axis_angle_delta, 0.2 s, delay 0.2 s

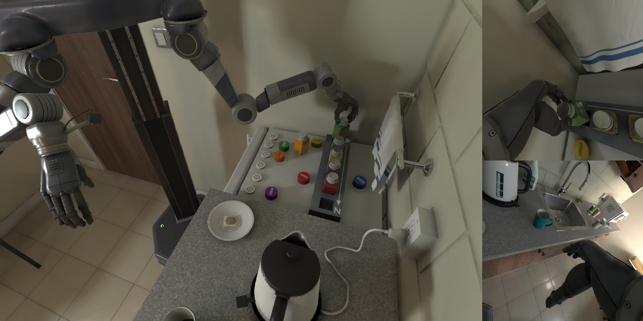R 425 -158 302, 0 0 -100, 100 0 0, 96, tips 15 -12 123, 21 106 124, 4 106 125, -13 107 122, -28 104 102. L 241 733 155, 0 0 -100, -5 -100 0, 32, tips 15 -23 124, 24 -70 126, 6 -69 125, -10 -40 58, -21 -40 52. Base. Camera 910 113 791, -68 18 -71, 32 94 -7

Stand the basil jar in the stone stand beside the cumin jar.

right position: 0.0 0.0 0.0; rotation: 0.71 -0.69 0.13 0.1
left position: 0.0 0.1 0.3; rotation: 0.01 0.00 1.00 38.5; gripper: 1.7; thumb: 0.2 -2.2 -0.6; index: -0.2 1.2 -0.3; middle: 0.1 0.9 -0.3; ring: 0.0 -0.1 -0.1; little: 0.0 0.0 0.0
base: 0.0 0.0 0.0
